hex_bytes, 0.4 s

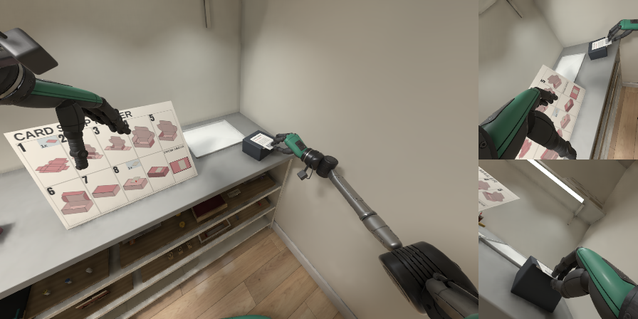R 161 412 568, -52 57 64, -38 -82 42, 1, tips 15 38 125, 21 54 125, 4 55 125, -13 51 122, -27 52 109. L -269 194 267, -1 100 -1, -10 -1 -99, 96, tips 15 12 123, 21 -106 124, 4 -106 125, -13 -107 122, -28 -104 102. Base. Head -6 33. Camera 491, 1 66 75, 100 -1 0

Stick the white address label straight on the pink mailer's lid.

7FF8DA792800800800FFF8028387E87FD7D37F28027E67FD8057F17FE800800800800800800800800800000800800800800800800800800800800800800800800800800800800800800
